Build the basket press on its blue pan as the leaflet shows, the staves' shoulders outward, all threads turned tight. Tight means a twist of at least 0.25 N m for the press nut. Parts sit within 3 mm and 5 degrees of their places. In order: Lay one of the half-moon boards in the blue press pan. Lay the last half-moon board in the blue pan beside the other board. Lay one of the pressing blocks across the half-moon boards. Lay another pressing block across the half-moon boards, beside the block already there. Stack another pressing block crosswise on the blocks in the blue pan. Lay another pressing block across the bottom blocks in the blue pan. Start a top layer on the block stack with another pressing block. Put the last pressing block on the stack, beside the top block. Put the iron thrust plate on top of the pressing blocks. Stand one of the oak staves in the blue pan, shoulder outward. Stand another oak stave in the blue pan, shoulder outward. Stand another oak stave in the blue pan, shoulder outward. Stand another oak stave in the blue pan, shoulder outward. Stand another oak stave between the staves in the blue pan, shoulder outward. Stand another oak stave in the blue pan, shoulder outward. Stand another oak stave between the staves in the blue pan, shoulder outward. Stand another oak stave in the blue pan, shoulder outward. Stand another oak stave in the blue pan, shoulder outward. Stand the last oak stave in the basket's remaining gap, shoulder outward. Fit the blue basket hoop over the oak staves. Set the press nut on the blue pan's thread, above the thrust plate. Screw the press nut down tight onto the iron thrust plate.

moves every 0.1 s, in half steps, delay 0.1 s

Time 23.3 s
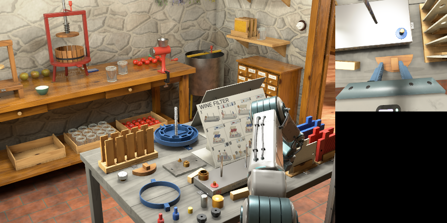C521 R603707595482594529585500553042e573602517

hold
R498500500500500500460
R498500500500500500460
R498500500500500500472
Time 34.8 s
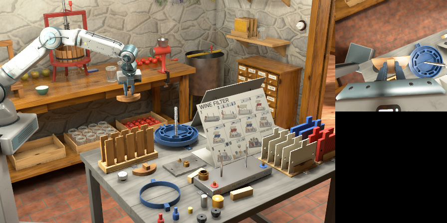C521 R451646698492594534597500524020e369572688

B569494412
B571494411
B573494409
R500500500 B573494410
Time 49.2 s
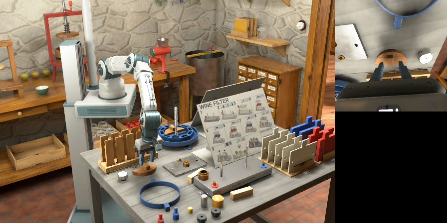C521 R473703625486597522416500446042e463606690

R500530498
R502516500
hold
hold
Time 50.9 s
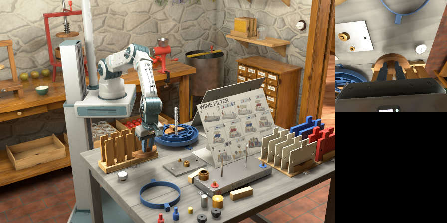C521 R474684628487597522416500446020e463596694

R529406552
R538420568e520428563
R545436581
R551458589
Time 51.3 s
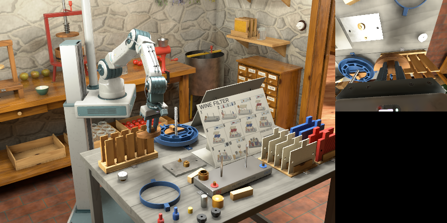C521 R482665641487597522416500446020e466577708

R553476593
R554494597
R556506599
R556516597
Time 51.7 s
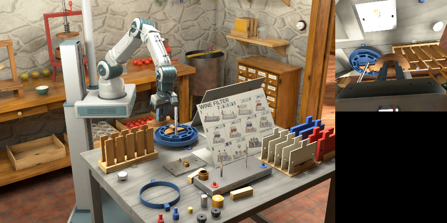C521 R491663658486597522416500446020e469570718

R554522595
R555528593
R553532591
R544534577
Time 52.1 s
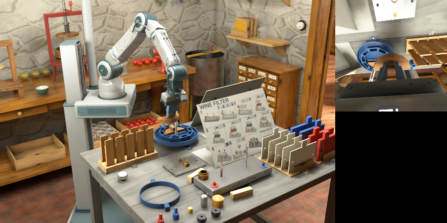C521 R503668679486597522416500446020e474564731

R535534560
R525530546
R520524535
R513512521
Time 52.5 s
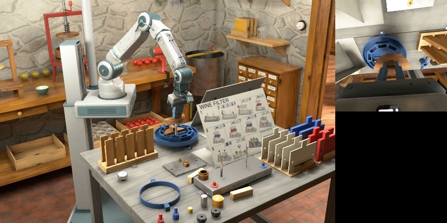C521 R509674689486597522416500447020e476565734

R504504508
hold
hold
hold
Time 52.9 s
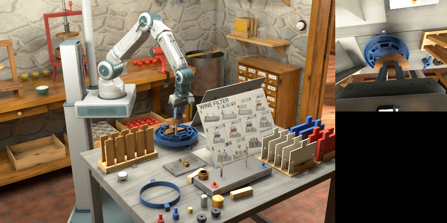C521 R510675691486597522415500447020e477565735

R505514510
R511532521
R516552531
R516562531500498500500
R511560521
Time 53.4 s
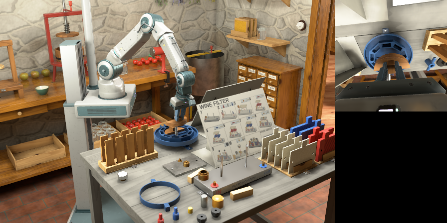C521 R511681694486597522415500447020e479567736

R505548510
R500526502
hold
hold
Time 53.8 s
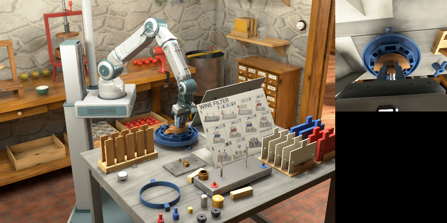C521 R513691697486597522416500446020e483572735

hold
hold
R498506504498502498500
R496510508494502498500
R498516508
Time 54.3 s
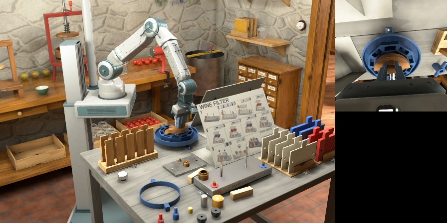C521 R513691697487597522416500446020e483572735

R500518504
R502522498
R502522496
R502520498
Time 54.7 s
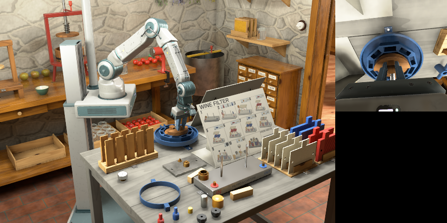C521 R512695698487597520415500447020e485573734

R500518500
R498514500
R498512502
R498508502
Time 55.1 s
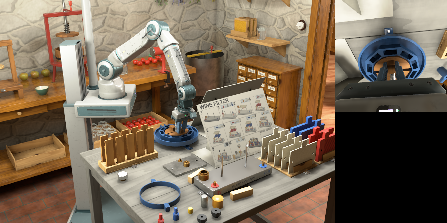C521 R512699698487597520415500447020e486575734

R500506502
R500504500
hold
hold
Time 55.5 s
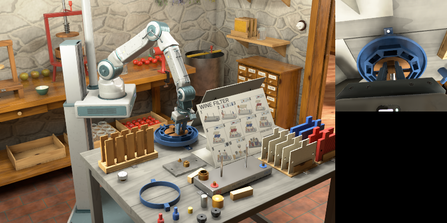C521 R512700698487597520415500447020e486576733

R500502500500500500514
hold
hold
hold
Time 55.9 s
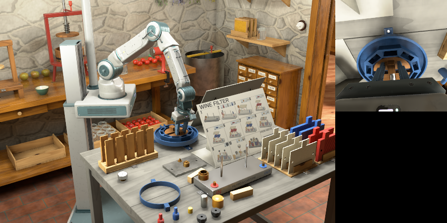C521 R512700698487597520415500447034e486576733

R498486500
R498458500498500500500
R500426498496498498500
R502400494490496493500e463438542
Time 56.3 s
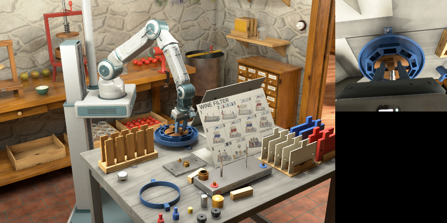C521 R512695698488597519415500447034e485574734

R503388486488496491500
R503384476486494491500
R506388460484494491500
R509394446485492489500
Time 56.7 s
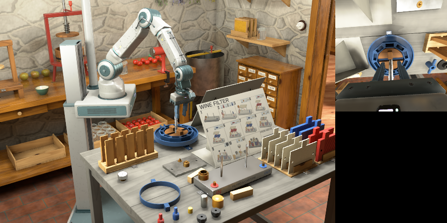C521 R513673694493599511417500444034e476561742

R512406429483492489500
R513420411483492487500
R516442395483494487500
R517462385485494487500
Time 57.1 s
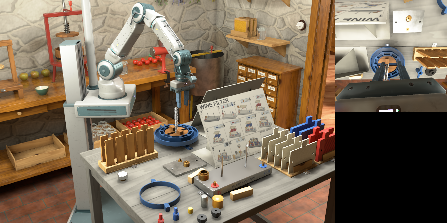C521 R516655679501600499421500439034e468555743

R517484381485494489500
R517500379487494489500
R519514379487494489500
R519524379487494489500
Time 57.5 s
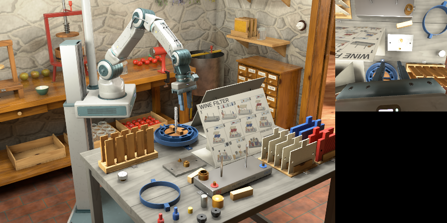C521 R519652656509599490423500436034e470560733

R517534381487496489540
R517544387487496489540
R516556393487494487540
R518568401485492487536
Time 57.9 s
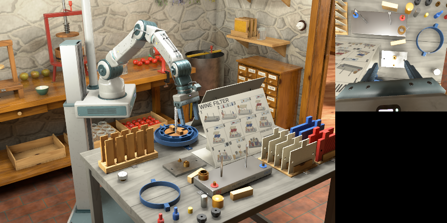C521 R522659632516597482425500433074e472572718

R515582413485494487500
R514594425485494487500
R512606441487494485500
R511612457487494485500
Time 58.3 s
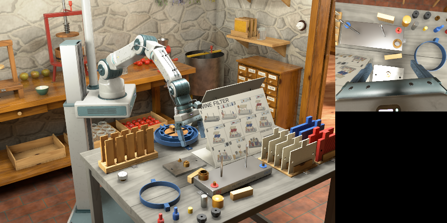C521 R525676615525593474429500430110e472587705

R508606474489494487500
R507590488491496489500
R504564496492498494500
R502532500
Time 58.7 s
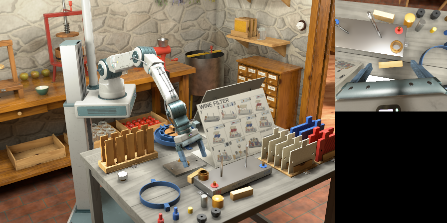C521 R526695610533589469431500428110e470599697

hold
hold
hold
R502524504
R504546506
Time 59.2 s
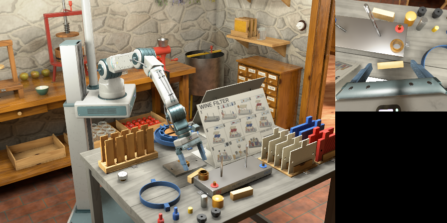C521 R526697610534588467431500428110e470601696

R504562504
R504554500
R500542502
R500528502500500500460
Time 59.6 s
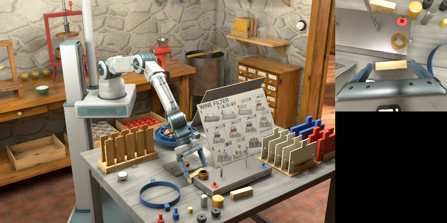C521 R527707611534588468431500428110e471607695

R500512500500500498460
R500504500500500500460
R500504500500502500490
R500498502502500500490
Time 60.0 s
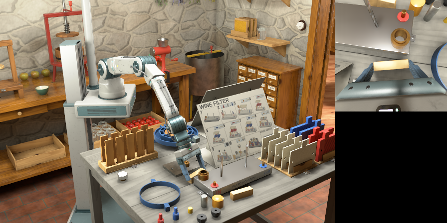C521 R527711611534588467431500428093e471609694

R502472504502492500490
R500438508500482500500e486454505
R496408526498470500500
R487400547500458500500
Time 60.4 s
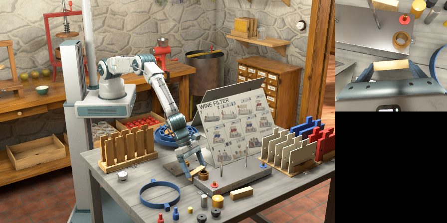C521 R527706612536588469435500424093e470606694

R482408571502450500500
R477426591502448500500
R474448607502450500500
R469462614500452500500
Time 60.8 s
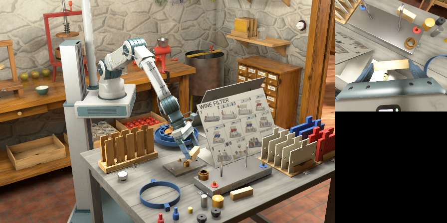C521 R524688624543588481461500408093e459586697

R465478618502456500500
R465488620502458500500
R467496622502460500500
R465502622500460500500
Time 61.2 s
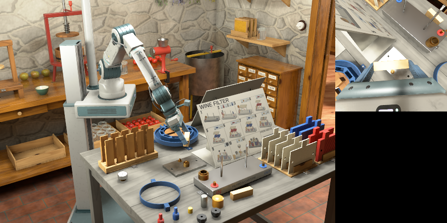C521 R518682647547588495490500400093e446573701

R465506622502462500500
R463508620502462502500
R465510620502462502500
R463512620502460500500
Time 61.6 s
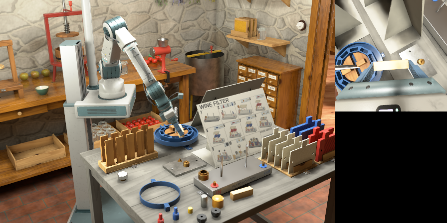C521 R511683670546588507517500401093e437565704

R463518620502460500500
R463522612500460500500
R473534589500464500500
R482540559502472500500
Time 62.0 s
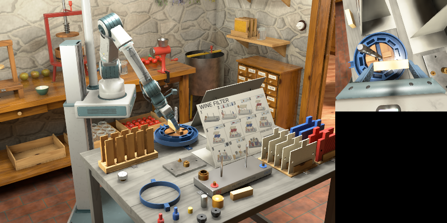C521 R503686694543588520543499410093e432562705

R490530527
R497512510
hold
hold
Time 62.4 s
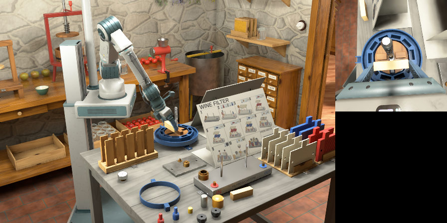C521 R501692702540588525554500416093e432566702

hold
R502506500
R504512500500500498500
R504518500
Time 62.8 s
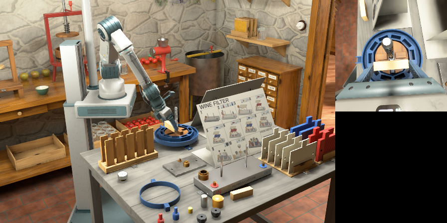C521 R501692702540588525553500415093e432566702

R504520500
R504518502
R504516502
R502512500
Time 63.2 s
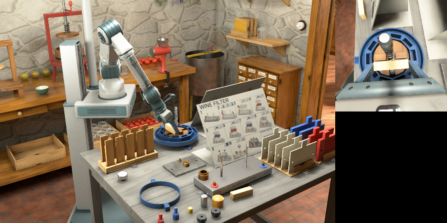C521 R502696702540588526554500416093e432569699

R500508500
R500506500
hold
hold
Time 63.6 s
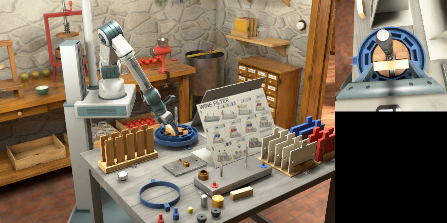C521 R502697702541588525553499416093e433571698

R500504500500500500513
hold
hold
hold
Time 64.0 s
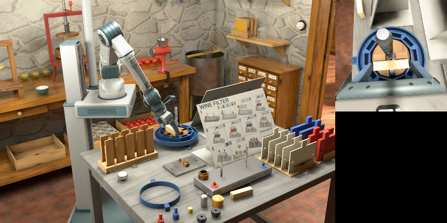C521 R502698702541588525553499415106e433571698

R500486502
R500462500
R500436504498490504500e511442555
R500416508493472512500e529426580
